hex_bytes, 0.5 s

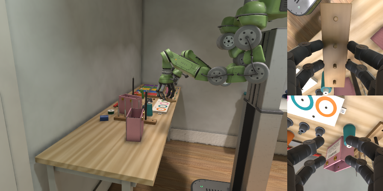R 200 264 1358, -46 88 9, 5 12 -99, 32, tips 18 -24 146, 18 24 146, -18 24 146, -18 -24 146. L 145 294 1113, 0 100 0, -84 0 -55, 35, tips 18 25 146, 18 -26 146, -18 -25 146, -18 25 146. Base. Camera 487, 1 25 97, 100 -2 0

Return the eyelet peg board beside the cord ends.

8067F18027FA7FE804BE78008008008008008008008008008008008007F67F57FF800800800D8180080080080080080080080080080080080070C1497C6
